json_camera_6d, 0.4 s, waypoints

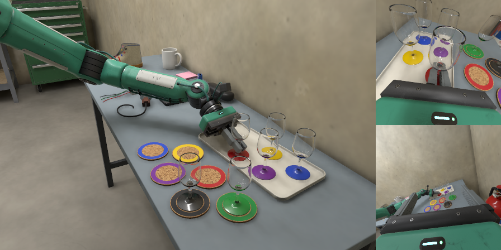R -267 -46 247, 83 -21 51, 53 59 -61, 110. L 143 60 791, 53 74 -43, -81 29 -51, 7. Camera 468, -1 -88 -48
{"right": {"position": [-0.267, -0.046, 0.247], "rotation": [0.177, -0.778, -0.603, 0.527, 0.592, -0.609], "gripper": 0.110}, "left": {"position": [0.143, 0.060, 0.791], "rotation": [0.251, -0.614, -0.748, -0.813, 0.286, -0.507], "gripper": 0.007}}

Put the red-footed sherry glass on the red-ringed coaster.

{"right": {"position": [-0.267, -0.046, 0.247], "rotation": [0.176, -0.778, -0.604, 0.527, 0.592, -0.609], "gripper": 0.110}, "left": {"position": [0.138, 0.047, 0.780], "rotation": [0.251, -0.614, -0.748, -0.813, 0.286, -0.507], "gripper": 0.001}}
